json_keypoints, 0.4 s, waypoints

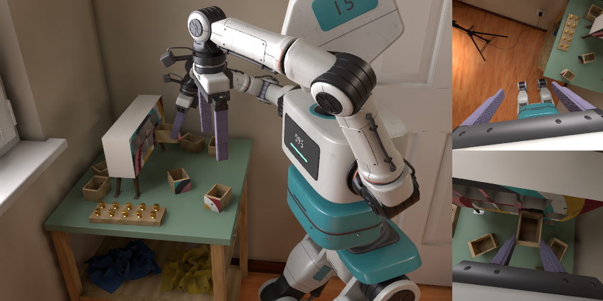R 373 -565 897, 31 -14 -94, -42 -91 0, 57. L 371 28 1162, 0 0 -100, 0 -100 0, 128. Base. Camera 568 879 1630, -22 -84 -49, -96 27 -4
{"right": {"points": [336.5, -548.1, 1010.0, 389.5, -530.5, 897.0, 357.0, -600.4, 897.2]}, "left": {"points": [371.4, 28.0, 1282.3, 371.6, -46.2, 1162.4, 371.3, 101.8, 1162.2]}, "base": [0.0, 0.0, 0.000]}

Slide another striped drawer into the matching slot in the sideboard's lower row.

{"right": {"points": [359.8, -560.6, 1009.6, 410.9, -547.9, 896.7, 382.1, -608.6, 896.8]}}
